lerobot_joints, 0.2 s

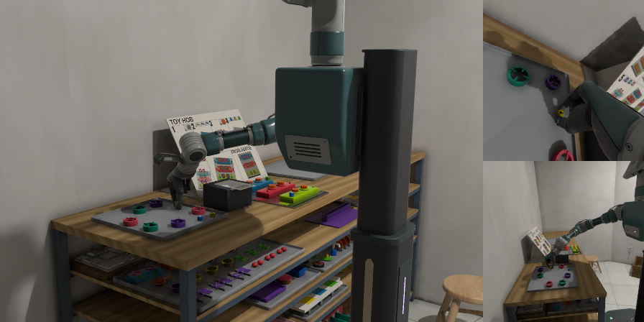R joints 66 34 -85 88 33 -78 86, 629 -127 20, -1 -1 -100, 91 -42 -1, 4, tips 15 32 125, 16 59 126, 7 43 73, -10 40 65, -21 39 59. Torso joints 687. Base. Camera -500 1061 484, 58 -79 -20, -80 -59 0
{"j1.pos": 66.4, "j2.pos": 34.0, "j3.pos": -84.7, "j4.pos": 88.1, "j5.pos": 33.4, "j6.pos": -77.6, "j7.pos": 86.5, "grip.pos": 5, "thumb_x.pos": 15.1, "thumb_y.pos": 31.7, "thumb_z.pos": 124.8, "index_x.pos": 15.6, "index_y.pos": 58.9, "index_z.pos": 126.1, "middle_x.pos": 6.7, "middle_y.pos": 43.2, "middle_z.pos": 73.4, "ring_x.pos": -9.5, "ring_y.pos": 40.5, "ring_z.pos": 65.2, "little_x.pos": -21.4, "little_y.pos": 39.4, "little_z.pos": 59.2, "t1.pos": 687.3, "forward.pos": 0.0, "left.pos": 0.0, "turn_left.pos": 0.0}

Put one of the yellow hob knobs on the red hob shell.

{"j1.pos": 68.7, "j2.pos": 35.3, "j3.pos": -85.2, "j4.pos": 90.2, "j5.pos": 35.6, "j6.pos": -78.0, "j7.pos": 85.1, "grip.pos": 0, "thumb_x.pos": 15.1, "thumb_y.pos": 39.7, "thumb_z.pos": 122.7, "index_x.pos": 16.6, "index_y.pos": 49.9, "index_z.pos": 124.1, "middle_x.pos": 6.7, "middle_y.pos": 43.2, "middle_z.pos": 70.8, "ring_x.pos": -9.5, "ring_y.pos": 40.4, "ring_z.pos": 62.6, "little_x.pos": -20.3, "little_y.pos": 39.4, "little_z.pos": 56.2, "t1.pos": 687.8, "forward.pos": 0.0, "left.pos": 0.1, "turn_left.pos": 0.0}
